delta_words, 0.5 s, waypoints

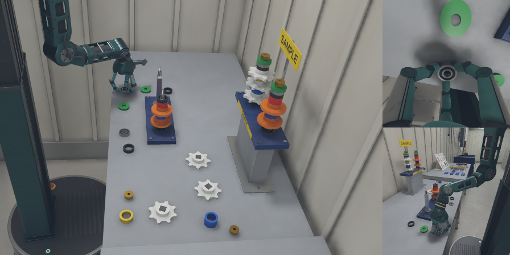R -213 976 1486, 0 100 0, -14 0 -99, 37, tips 0 -24 152, 24 14 152, -24 14 152. Base. Camera 995, 5 62 78, 100 -9 0

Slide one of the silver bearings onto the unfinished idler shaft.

R right 31 up 80 near 52 cw 9 close 15t500505498i492496497m508496497 B500500500
